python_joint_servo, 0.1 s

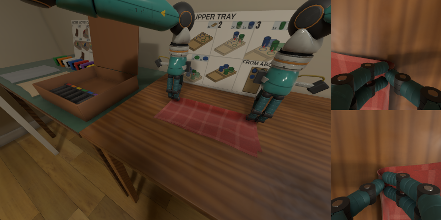R joints 85 29 -75 66 80 -80 -128, 546 -61 31, -2 1 -100, -100 -3 2, 0, tips 0 -11 147, 12 3 146, -12 4 148. L joints 77 49 -70 79 -100 79 49, 537 201 29, -2 -1 -100, 100 4 -2, 0, tips 0 8 146, 12 -5 146, -12 -4 147. Torso joints 462. Base. Head 30 38. Camera 182 43 261, 68 39 -62, 50 -87 0
right.servo_j([1.482, 0.514, -1.302, 1.155, 1.397, -1.388, -2.231])
right.gripper.move(0.000)
right.move_thumb(0.000, -0.011, 0.147)
right.move_index(0.012, 0.003, 0.146)
right.move_middle(-0.012, 0.004, 0.148)
left.servo_j([1.340, 0.848, -1.226, 1.377, -1.751, 1.377, 0.851])
left.gripper.move(0.000)
left.move_thumb(0.000, 0.008, 0.146)
left.move_index(0.012, -0.005, 0.146)
left.move_middle(-0.012, -0.004, 0.147)
torso.move(0.462)
base.move(0.000, 0.000, 0.000)
head.move(0.524, 0.665)

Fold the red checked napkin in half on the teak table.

right.servo_j([1.481, 0.468, -1.302, 1.045, 1.392, -1.366, -2.294])
right.move_thumb(0.000, -0.004, 0.143)
right.move_index(0.012, 0.002, 0.145)
right.move_middle(-0.012, -0.001, 0.145)
left.servo_j([1.344, 0.806, -1.230, 1.283, -1.757, 1.359, 0.800])
left.move_thumb(0.000, 0.003, 0.144)
left.move_index(0.012, -0.003, 0.145)
left.move_middle(-0.012, 0.000, 0.145)
head.move(0.522, 0.665)
